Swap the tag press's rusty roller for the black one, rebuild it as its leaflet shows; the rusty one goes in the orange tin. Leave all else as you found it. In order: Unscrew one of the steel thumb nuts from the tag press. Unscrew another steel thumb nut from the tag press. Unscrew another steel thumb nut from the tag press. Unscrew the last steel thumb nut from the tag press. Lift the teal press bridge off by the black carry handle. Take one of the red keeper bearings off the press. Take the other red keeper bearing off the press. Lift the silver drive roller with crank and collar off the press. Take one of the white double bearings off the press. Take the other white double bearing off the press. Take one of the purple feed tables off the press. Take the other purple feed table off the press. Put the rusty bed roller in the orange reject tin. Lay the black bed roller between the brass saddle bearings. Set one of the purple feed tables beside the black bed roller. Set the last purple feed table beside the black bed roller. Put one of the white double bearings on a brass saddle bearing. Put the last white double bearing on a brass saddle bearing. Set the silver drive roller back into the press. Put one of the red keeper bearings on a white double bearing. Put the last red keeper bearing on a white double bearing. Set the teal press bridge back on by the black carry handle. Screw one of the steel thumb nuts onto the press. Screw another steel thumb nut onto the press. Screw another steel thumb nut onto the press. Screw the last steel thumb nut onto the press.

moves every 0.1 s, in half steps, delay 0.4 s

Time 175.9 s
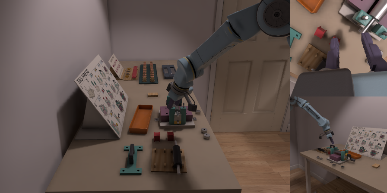C524 R522605451470591528567499575037e579514384

R518502538501420479500
R519504540506418479500
R518508538508416480500
R521510539513414480500
R521514543517410480500
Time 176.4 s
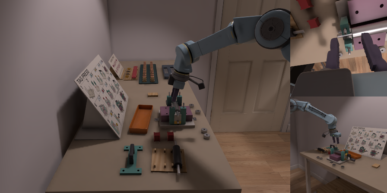C524 R527603461479598500496499600037e587528401

R520518546522406485500
R521524548523402489500
R519530544522412491500
R512536534518434496500
R508540521513460500500
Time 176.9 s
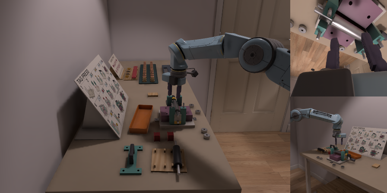C524 R533604472500600501425499566037e582546407

R504544507507482501500
R501540502
R500534500
R497524499
R496514500
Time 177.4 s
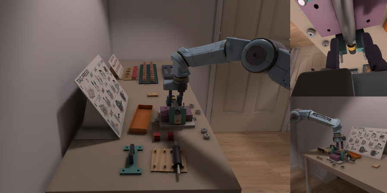C524 R537613482501598520400500502037e585546409

R491506500500500500463
hold
hold
hold
hold
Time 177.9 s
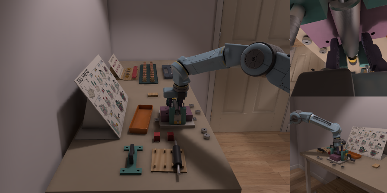C524 R537621482500598521400500500037e585549410

hold
hold
hold
R503478501
R503456501
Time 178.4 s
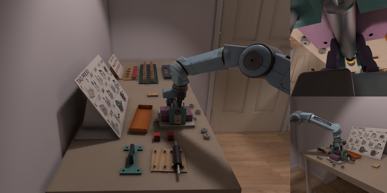C524 R536621482500598521400500500027e584550410

R500434500
R496424497501502502500
R491416487499512503500
R486410471500528504500
R475416448502550508500
R465430428503568512500
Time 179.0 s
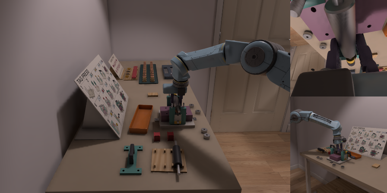C524 R536614482500598521400500500027e585546409

R461452419505576511500e468430434
R461470419507578510500e453442423
R461488421509578509500e452458425
R465502419511578508500
R468518425512574505500
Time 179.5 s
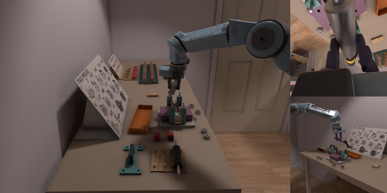C524 R531593472502598522407494535027e583530400

R468540425512574505500
R469564428512568503500
R476584443510554502500
R483594461507538501500
R493596477504524500500
